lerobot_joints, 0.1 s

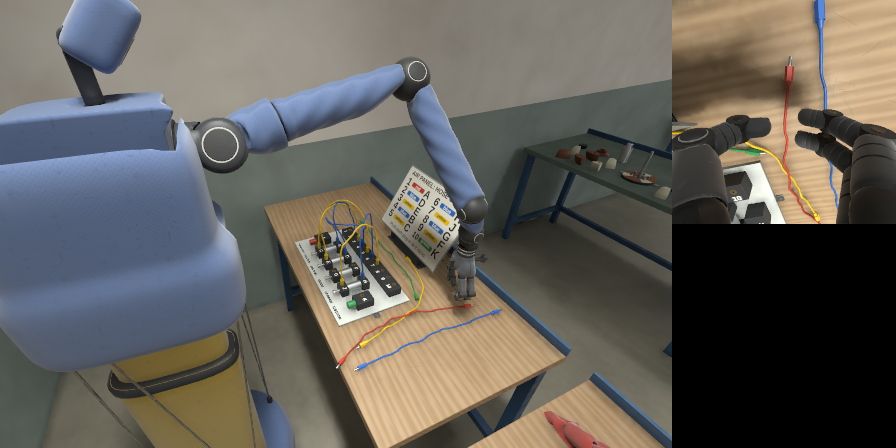R joints -25 106 -99 93 34 12 -73, -110 -943 942, 0 0 -100, -98 21 0, 29, tips 0 -27 158, 15 25 160, -15 25 160. Torso joints 923. Base. Camera -808 -278 1847, 79 -24 -57, -31 -95 -2
{"j1.pos": -24.5, "j2.pos": 106.2, "j3.pos": -98.9, "j4.pos": 93.1, "j5.pos": 33.7, "j6.pos": 11.9, "j7.pos": -72.6, "grip.pos": 19, "thumb_x.pos": 0.0, "thumb_y.pos": -26.6, "thumb_z.pos": 158.4, "index_x.pos": 15.2, "index_y.pos": 25.4, "index_z.pos": 160.4, "middle_x.pos": -15.2, "middle_y.pos": 24.7, "middle_z.pos": 160.3, "t1.pos": 923.0, "forward.pos": 0.0, "left.pos": 0.0, "turn_left.pos": 0.0}

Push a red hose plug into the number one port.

{"j1.pos": -24.5, "j2.pos": 105.7, "j3.pos": -98.1, "j4.pos": 93.3, "j5.pos": 32.5, "j6.pos": 11.2, "j7.pos": -72.9, "grip.pos": 19, "thumb_x.pos": 0.0, "thumb_y.pos": -27.2, "thumb_z.pos": 158.7, "index_x.pos": 15.2, "index_y.pos": 25.8, "index_z.pos": 160.4, "middle_x.pos": -15.2, "middle_y.pos": 24.7, "middle_z.pos": 160.2, "t1.pos": 923.1, "forward.pos": 0.0, "left.pos": -0.1, "turn_left.pos": 0.0}
